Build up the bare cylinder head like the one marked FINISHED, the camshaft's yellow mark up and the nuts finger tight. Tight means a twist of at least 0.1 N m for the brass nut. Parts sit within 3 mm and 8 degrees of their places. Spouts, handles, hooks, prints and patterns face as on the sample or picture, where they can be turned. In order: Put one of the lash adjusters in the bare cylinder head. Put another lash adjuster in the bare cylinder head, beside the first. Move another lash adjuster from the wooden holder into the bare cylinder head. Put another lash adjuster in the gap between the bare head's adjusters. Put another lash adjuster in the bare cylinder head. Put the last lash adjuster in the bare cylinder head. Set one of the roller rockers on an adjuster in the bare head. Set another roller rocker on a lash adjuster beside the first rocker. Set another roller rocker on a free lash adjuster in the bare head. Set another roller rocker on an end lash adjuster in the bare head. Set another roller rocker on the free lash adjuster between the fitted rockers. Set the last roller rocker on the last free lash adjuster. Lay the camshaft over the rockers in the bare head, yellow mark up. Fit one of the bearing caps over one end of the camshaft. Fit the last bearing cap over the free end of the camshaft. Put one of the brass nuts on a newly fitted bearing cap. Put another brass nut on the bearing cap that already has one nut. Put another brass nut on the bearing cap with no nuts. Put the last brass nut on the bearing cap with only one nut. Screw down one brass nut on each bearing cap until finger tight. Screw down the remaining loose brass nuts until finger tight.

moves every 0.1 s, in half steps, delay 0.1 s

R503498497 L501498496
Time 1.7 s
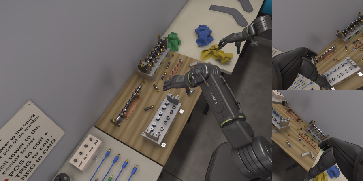C557 R601701437500600500411500546081t513490603i518589604m503590605r489590602l476588586e696665439 L523683368500600500589500454081t513510603i518411604m503410605r489410602l476412586e563644283

B504500500
B513500500
L498502499 B525500500
B536500500
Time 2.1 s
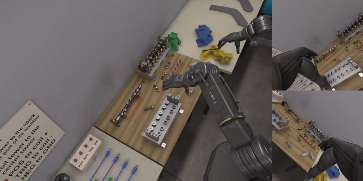C557 R599701438500600500411500546081t513490603i518589604m503590605r489590602l476588586e694665440 L521682368500600500589500454081t513510603i518411604m503410605r489410602l476412586e561644284

B545500500
R492502501 B550501500
B550501500
B547500500
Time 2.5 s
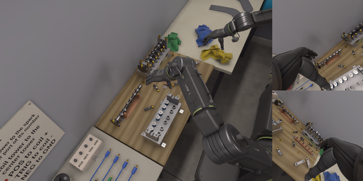C557 R580702448500600500411500546081t513490603i518589604m503590605r489590602l476588586e678664448 L502683379500600500589500454081t513510603i518411604m503410605r489410602l476412586e545644292

B542500500
B533500500
B522500500
B510500500
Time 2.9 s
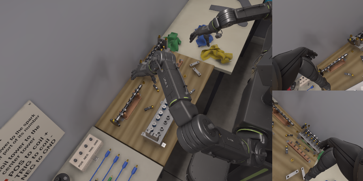C557 R565701456500600500411500546081t513490603i518589604m503590605r489590602l476588586e662665457 L487683386500600500589500454081t513510603i518411604m503410605r489410602l476412586e529644300

hold
hold
hold
L494502501
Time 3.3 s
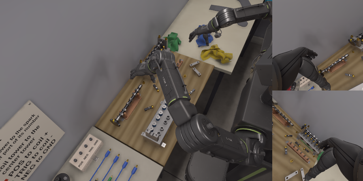C557 R565701456500600500411500546081t513490603i518589604m503590605r489590602l476588586e660665458 L487682386500600500589500454081t513510603i518411604m503410605r489410602l476412586e527644301

hold
hold
hold
hold
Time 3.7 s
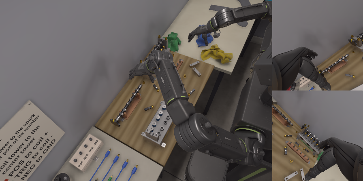C557 R564701456500600500411500546081t513490603i518589604m503590605r489590602l476588586e659664458 L486683387500600500589500454081t513510603i518411604m503410605r489410602l476412586e526644302

hold
Ri498500500m500490501r500495501l500499500 L500500497
Ri497500500m500463490r500472498l501485506
Ri496500500m501450470r501448478l504459500
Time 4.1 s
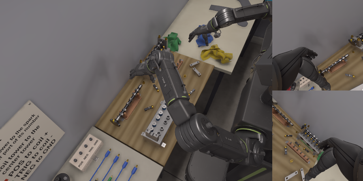C557 R564701456500600500411500546081t513490603i517589604m503584606r489587603l476587586e659664458 L486683387500600500589500454081t513510603i518411604m503410605r489410602l476412586e526644302

Rm502461461r502452460l506447479
Ri498500500m502481469r501472457l504461462
Rl502484464
Rm500498494r501499492l500499482
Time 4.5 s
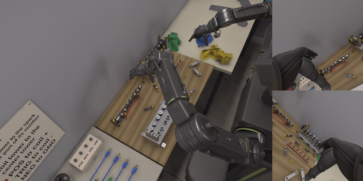C557 R564701456500600500411500546061t513490603i513589604m505537568r491534562l482532562e660664458 L486683387500600500589500454081t513510603i518411604m503410605r489410602l476412586e526644302

Rm500500496r500500498l500500494
Rm500500497r500500498l501500498
R503498503
R507498511499504502500e507506501
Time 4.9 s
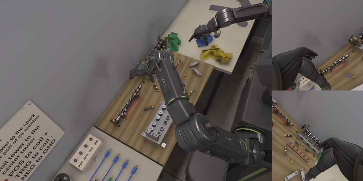C557 R564701456500600500411500546061t513489603i513589604m505537563r491534557l482532551e659664458 L486683387500600500589500454081t513510603i518411604m503410605r489410602l476412586e526644302

R512500520496506505500r500500499l500500499e513514500
R516502531495508506500e521520499
R521502540494510508500e526528500
R523506547491512508500e527534501
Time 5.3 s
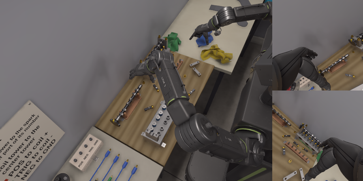C557 R566702460497600497413499549061t513489603i513589604m505536563r492534556l482533550e662667458 L486683386500600500589500454081t513510603i518411604m503410605r489410602l476412586e526644302

R524512550490512510500e527544504
R522518552487510510500e526552506
R519526549486508511500e522560508
R512532546484504513500e514566511
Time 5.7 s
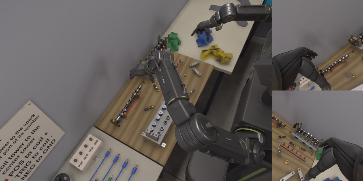C557 R569704469491599490416498555061t513489603i513589604m505536563r492534556l482533550e667674458 L486683387500600500589500454081t513510603i518411604m503410605r489410602l476412586e526644302

R500540538486502511500e502570517
R489544530485498509500e487572523
R474548520487492507500e476570527
R461548510489488507500e465560528
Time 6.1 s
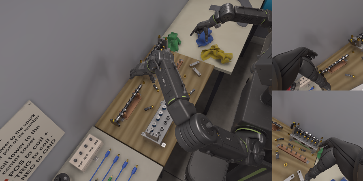C557 R569711476484597481417497556061t513489603i513589604m505536563r492534556l482533550e668686461 L486683387500600500589500454081t513510603i518411604m503410605r489410602l476412586e526644302

R449544502493484505500e455548528
R444538496499482502500e445538527
R441532491501480498500e439524528 Le500500500
R439524489508480496500e437508524 Le499500502
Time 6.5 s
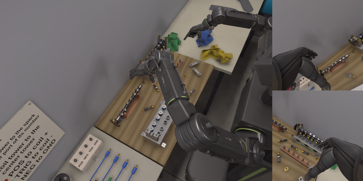C557 R560718477484596475412497547061t513489603i513589604m505536563r492534556l482533550e661695465 L486683387500600500589500454081t513510603i518411604m503410605r489410602l476412586e526644302

R441516491512480494500e435494520
R445508494516480493500e439478518 Le497502503
R454502499519482492500e444468512
R465496505522486492500e455462508
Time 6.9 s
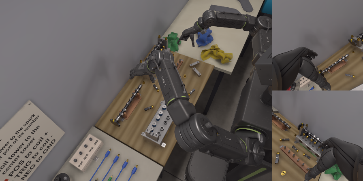C557 R550722476490597480407498536061t513489603i513589604m505536563r492534556l482533550e651695469 L486683387500600500589500454081t513510603i518411604m503410605r489410602l476412586e526644301

R476492511523490490500e463458504
R483488515520492491500e470460502
R489486517519494492500e474464500
R493488515516496493500e480470499
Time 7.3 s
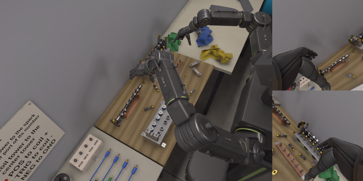C557 R546721479496600491405499530061t513489603i513589604m505536563r492534556l482533550e644689470 L486683387500600500589500454081t513510603i518411604m503410605r489410602l476412586e526644301

R497488513515498494500e486476499
R498490509e488480498
R501494506507500498500
hold
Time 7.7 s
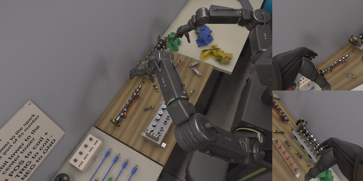C557 R545719482500600499404500528061t513489603i513589604m505536563r492534556l482533550e642684470 L486683387500600500589500454081t513510603i518411604m503410605r489410602l476412586e526644302

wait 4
R501496496
R502496494
R501496493
R502496494
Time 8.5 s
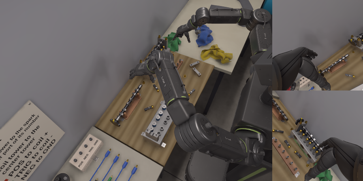C557 R545719482500600500404500529061t513489603i513589604m505536563r492534556l482533550e642683470 L486683387500600500589500454081t513510603i518411604m503410605r489410602l476412586e526644302

hold
hold
hold
R499514494t500504501i500496501
R498534493t500510501i500490501
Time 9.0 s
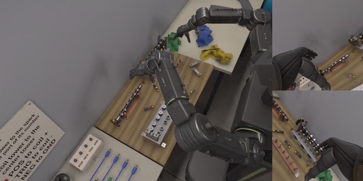C557 R545719482500600500404500529061t513489603i513589604m505536563r492534556l482533550e642683470 L486683387500600500589500454081t513510603i518411604m503410605r489410602l476412586e526644302

R498560490t500511501i500489501
R496582489t500513500i500488500
R497602487t500512500i500487500
R497614485t500512500i500487500
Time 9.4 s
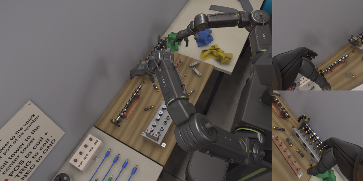C557 R544730481500600500404500529040t513503604i513575605m505536563r492534556l482533550e642686470 L486683387500600500589500454081t513510603i518411604m503410605r489410602l476412586e526644302

R497614485t500514500i500487500
R497608485t500512500i500490500
R497588487i500496500
R499566489t500501500i500497500
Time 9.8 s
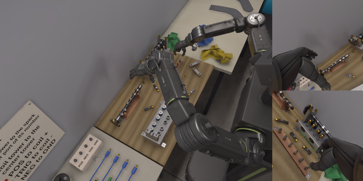C557 R544749479500600500404500529018t513518605i513560605m505536563r492534556l482533550e640690471 L486683387500600500589500454081t513510603i518411604m503410605r489410602l476412586e526644302

R499538492i499500500
Rt501510498i501488498m500500499r500500499l500500499
Rt500502500i500499500m500501500r500500499l501500500
Rt501512497i502489497m500500499
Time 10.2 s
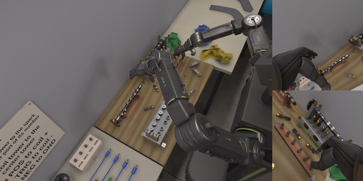C557 R543756478500600500404500528011t513522604i513555605m505536562r492534555l482533549e638692471 L486683387500600500589500454081t513510603i518411604m503410605r489410602l476412586e526644301

Rt499497501i499505501m500500501r500500501l500500501
Ri499504501
R501506496
R501518493
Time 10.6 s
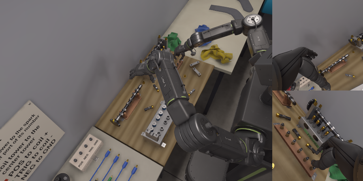C557 R543756478500600500404500529012t513522604i513557605m505537563r492534556l482533550e638692471 L486683387500600500589500454081t513510603i518411604m503410605r489410602l476412586e526644302

R498528490t500499500
R497534487
R496534489
R499532492
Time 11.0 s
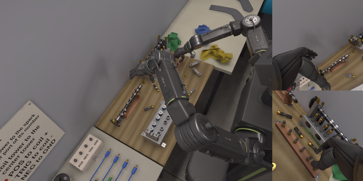C557 R543761476500600500404500529014t512521605i513558606m505537563r492534556l482533550e637693471 L486683387500600500589500454081t513510603i518411604m503410605r489410602l476412586e526644302

R499528494
R501524496
R503518497
hold
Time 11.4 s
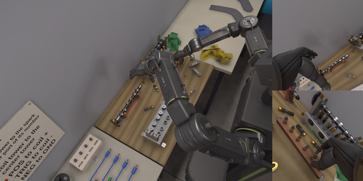C557 R543766476500600500404500529014t512521605i513558606m505537563r492534556l482533550e635695472 L486683387500600500589500454081t513510603i518411604m503410605r489410602l476412586e526644302

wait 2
R500498497
hold
Rt500503500i500497500
Rt500506500i500494500
hold
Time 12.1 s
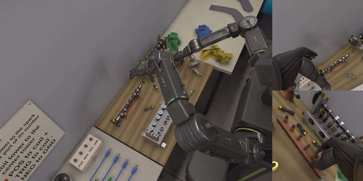C557 R543767476500600500404500529012t512522605i513557606m505537563r492534556l482533550e635695472 L486683387500600500589500454081t513510603i518411604m503410605r489410602l476412586e526644302

Rt500505500i500494500
Rt500505500i500494500
Rt500505500i501494500
Rt500503500i501493500
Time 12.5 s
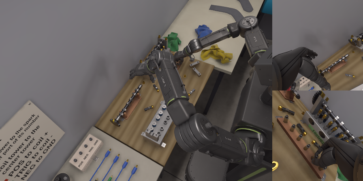C557 R543767476500600500404500529003t513528605i513550606m505537563r492534556l482533550e635695472 L486683387500600500589500454081t513510603i518411604m503410605r489410602l476412586e526644302

Rt501505498i501494498m500500499r500500499l500500499
Rt501510496i502489495m500500497r500500498l501500498
Rt502515494i503486493r500500497
R501496498i502487494m500500497l501501498
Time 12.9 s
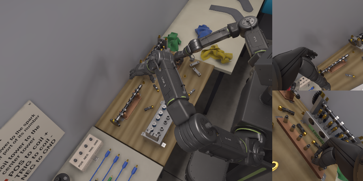C557 R543767476500600500404500529002t513528604i513548606m505537561r492534555l482533549e635695472 L486683387500600500589500454081t513510603i518411604m503410605r489410602l476412586e526644302

R501486498i502487495m500500497r500500497l501500498
R503472497
R501458496t501513496i502486495m500500497r500500498l500500498
R499446489r500500498l500500498
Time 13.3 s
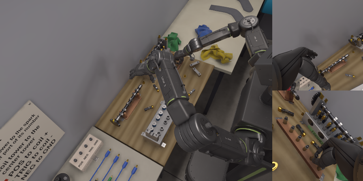C557 R543765476500600500404500529001t513530604i514549605m505537558r492533552l483533547e636695472 L486683387500600500589500454081t513510603i518411604m503410605r489410602l476412586e526644302

R496430471
R489416450m500500498r500500498l500500498
R486404432
R483396422
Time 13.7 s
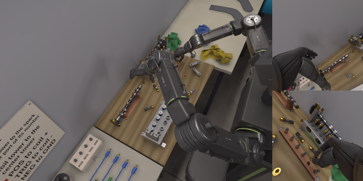C557 R542753471500600500404500529001t512529604i513548605m506537556r492533550l482533545e637693471 L486683387500600500589500454081t513510603i518411604m503410605r489410602l476412586e526644302

R482396414m500500498r500501498l500501499e474460497
R483404406e467456496
R481416397e454450493
R478432387
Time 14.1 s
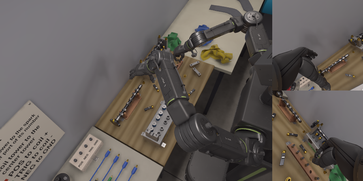C557 R538736456500600500404500529001t512529604i513548605m506537554r492534548l482534543e634687471 L486683387500600500589500454081t513510603i518411604m503410605r489410602l476412586e526644302

R475450379
R475466372
R473482368
R473492368e397458468
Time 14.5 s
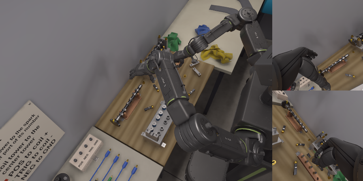C557 R534728436500600500404500529001t512529604i513548605m506537553r492534548l482534543e623679469 L486683387500600500589500454081t513510603i518411604m503410605r489410602l476412586e526644302

R472498366e392458459
R475498366e389460449
R475498366e391454435
R475498366e394448422
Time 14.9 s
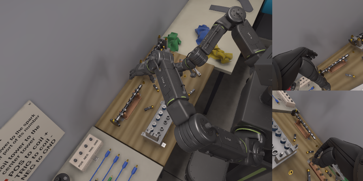C557 R529727413500600501404500529001t512529604i513548605m506537553r492534548l482534543e605671463 L486683386500600500589500454081t513510603i518411604m503410605r489410602l476412586e526644302

R475500366e401440407
R475504369t503514495m500501499r500501499l500501499e407446399
R476524383e413472404
R481552402e418504420
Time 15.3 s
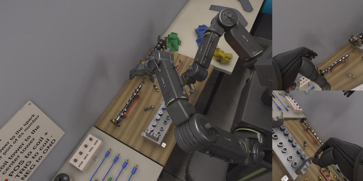C557 R524728390500600501404500529001t513529604i513548605m506537553r492535547l482535543e587662447 L486683386500600500589500454081t513510603i518411604m503410605r489410602l476412586e526644302

R489580437e432532447
R497594469
R501584493
R504564501
